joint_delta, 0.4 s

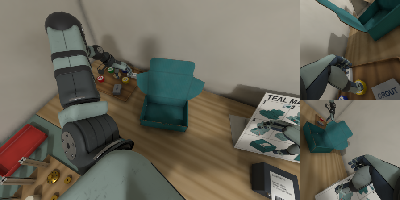R joints 141 60 41 121 21 -15 -79, 463 -146 243, 14 22 -96, 49 83 26, 66, tips 12 0 105, 18 79 106, 3 78 105, -11 79 103. L joints 141 52 -50 81 -54 -31 -68, 382 547 104, 3 -1 -100, -84 55 -3, 56, tips 12 -5 105, 17 -74 105, 3 -74 105, -10 -74 102. Torso joints 725. Base. Head 44 56. Camera 104 51 647, 40 39 -83, 70 -72 0

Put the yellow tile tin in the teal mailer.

R500501499500500499499499t500500500i500500500m500500500r500500500 L436571603358540438554501t500500500i500500500m500500500r500500500 B500500500 E500500
